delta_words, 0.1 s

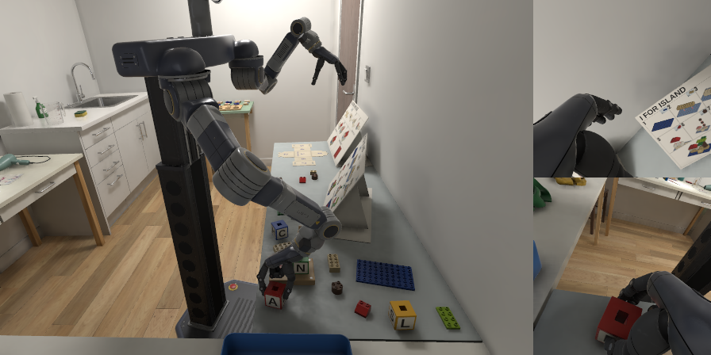R -11 652 650, -13 93 -35, -94 0 34, 42, tips 15 19 124, 23 76 125, 6 76 125, -10 40 62, -21 39 56. L 237 206 1316, 0 100 0, -95 0 30, 96, tips 15 12 123, 21 -106 124, 4 -106 125, -13 -107 122, -28 -104 102. Base. Camera 688, -2 42 91, 100 6 0

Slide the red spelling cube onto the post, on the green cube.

R up 15 close 15t503530491i499485497m500484496r500500497l501500499 L right 0 tipaway 0 B500500500
